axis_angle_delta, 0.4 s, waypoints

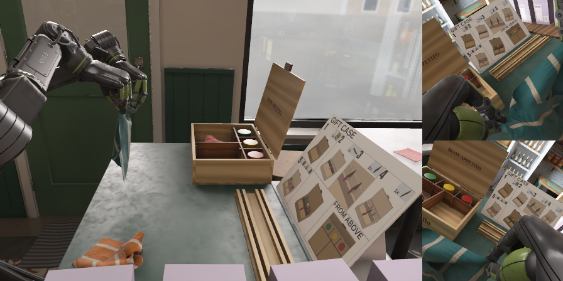R 454 -17 1102, 16 20 -97, 98 7 17, 0, tips 11 42 123, 17 50 125, 6 45 63, -10 43 56, -22 42 51. L 456 153 1063, 3 -27 -96, -94 31 -12, 0, tips 12 -43 125, 24 -47 125, 7 -54 127, -10 -43 56, -22 -42 51. Base. Camera 614 -832 1347, 9 92 -38, 100 -8 4

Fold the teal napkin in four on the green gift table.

right position: 0.1 0.7 1.2; rotation: -1.00 0.03 -0.03 2.2; gripper: 0.0; thumb: 0.6 1.6 -0.6; index: 0.4 -2.0 -0.9; middle: 0.0 0.0 0.0; ring: 0.0 0.0 0.0; little: 0.0 0.0 0.0
left position: 0.1 -1.2 -2.6; rotation: -0.83 0.50 0.24 11.4; thumb: 0.6 -3.0 -1.4; index: -0.5 1.2 -0.5; middle: -0.3 1.7 -1.0; ring: 0.0 0.0 0.0; little: 0.0 0.0 0.0
base: 0.0 0.0 0.0
